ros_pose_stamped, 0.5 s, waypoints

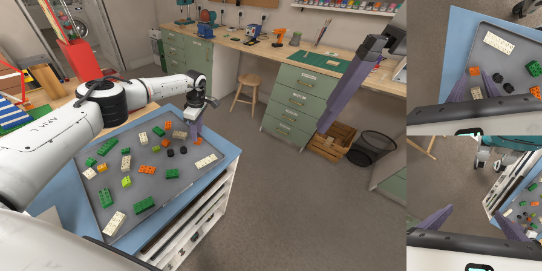R 410 -163 1188, 0 0 -100, 0 100 0, 128. L 625 231 851, 0 0 -100, -100 4 0, 45. Base. Head 20 45. Camera 147 28 1368, 66 24 -71, 34 -94 0
right_pose: {position: {x: 0.4102, y: -0.1626, z: 1.1881}, orientation: {x: 0.000, y: 1.000, z: 0.000, w: 0.000}}
right_gripper: {position: 0.1280}
left_pose: {position: {x: 0.6250, y: 0.2312, z: 0.8514}, orientation: {x: 0.691, y: -0.723, z: -0.002, w: 0.001}}
left_gripper: {position: 0.0449}
base: {forward: 0.0000, left: 0.0000, turn_left: 0.000}
head: {pan: 0.348, tilt: 0.787}

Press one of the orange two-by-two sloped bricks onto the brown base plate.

right_pose: {position: {x: 0.4100, y: -0.1625, z: 1.1881}, orientation: {x: 0.000, y: 1.000, z: 0.000, w: 0.000}}
left_pose: {position: {x: 0.6249, y: 0.2308, z: 0.8478}, orientation: {x: 0.690, y: -0.724, z: 0.000, w: -0.001}}
base: {forward: -0.0002, left: 0.0000, turn_left: 0.000}
head: {pan: 0.345, tilt: 0.786}
